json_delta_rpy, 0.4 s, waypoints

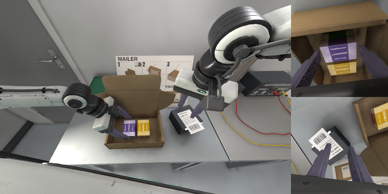R 366 -109 1062, 13 -5 -99, 35 94 0, 40. L 332 129 920, 8 -43 -90, 98 19 0, 91. Base. Head 9 49. Camera 147 12 1370, 65 10 -75, 15 -99 0

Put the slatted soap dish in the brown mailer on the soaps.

{"right": {"position": {"x": -0.2, "y": -0.1, "z": 0.1}}, "left": {"position": {"x": -4.1, "y": 29.3, "z": 55.1}}}
